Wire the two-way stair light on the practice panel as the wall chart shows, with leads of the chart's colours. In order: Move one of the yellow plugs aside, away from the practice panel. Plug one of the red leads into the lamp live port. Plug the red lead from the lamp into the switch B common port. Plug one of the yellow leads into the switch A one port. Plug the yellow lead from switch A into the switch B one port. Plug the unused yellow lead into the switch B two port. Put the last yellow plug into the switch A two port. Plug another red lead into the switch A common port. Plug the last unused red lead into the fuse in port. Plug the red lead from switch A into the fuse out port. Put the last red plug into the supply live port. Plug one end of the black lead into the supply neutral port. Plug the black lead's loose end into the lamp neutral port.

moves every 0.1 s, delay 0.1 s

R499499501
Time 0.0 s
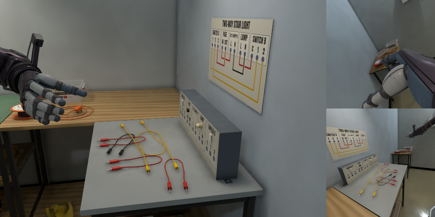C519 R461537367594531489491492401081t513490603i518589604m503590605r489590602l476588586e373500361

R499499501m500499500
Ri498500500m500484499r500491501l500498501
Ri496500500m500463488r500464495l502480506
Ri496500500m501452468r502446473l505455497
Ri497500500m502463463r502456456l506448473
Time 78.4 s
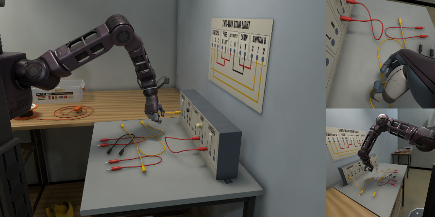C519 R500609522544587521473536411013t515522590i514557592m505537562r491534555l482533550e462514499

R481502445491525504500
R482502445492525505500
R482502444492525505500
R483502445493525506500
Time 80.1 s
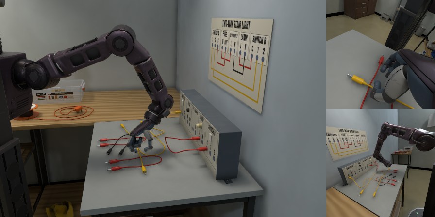C519 R482616464509593464403500476013t515522590i514557592m505537562r491534555l482533550e467521479

R502511490
R503516487499501500500
R504520485
R504520486
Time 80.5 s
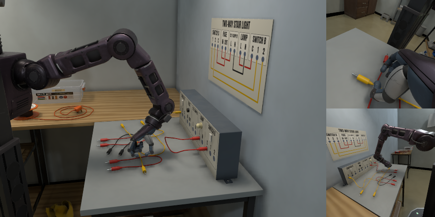C519 R483621461508593463403500477013t515522590i514557592m505537562r491534555l482533550e469525478

R502517490
R500513494t500505500i500495500
R500508498
R500504500i501495500
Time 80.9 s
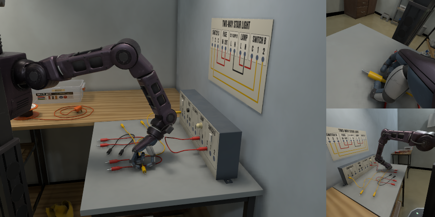C519 R485628456508593463403499477012t515522590i514556592m505537562r491534555l482533550e471532477

Ri501495500
R499500500t500501500i501495500
Rt500501500i500495500
Rt500500499i500497499
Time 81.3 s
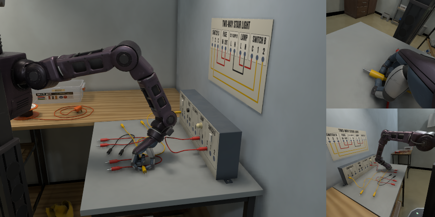C519 R485629456508593463403499477005t515527591i515550592m505537562r491534555l482533550e471533476

Rt501507496i502492495m500500498r500500498l500500498
Rt502514492i503487491m500500497
R499497501t502516491i503486490r500500498l501500498
R499495501t502517492i502485491m500500497r500500498l501501498
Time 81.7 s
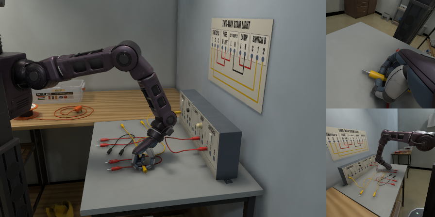C519 R485629456508593463403500477003t515527590i516547591m505537561r491534554l482533549e471533476

R499491501t502517491m500500497r500500498
R499488500r500500498l500500498
R499485500i503485490m500500497r500500498l500500498
R499484501
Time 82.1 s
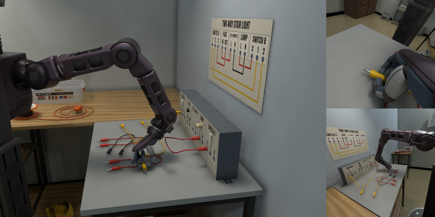C519 R485626456508593463403500477002t515528590i516547591m505537557r491534552l482534547e470530477

R499485501m500500498r500500498l500500498
R499488501m500500498r500501498
R499492500
R499497500
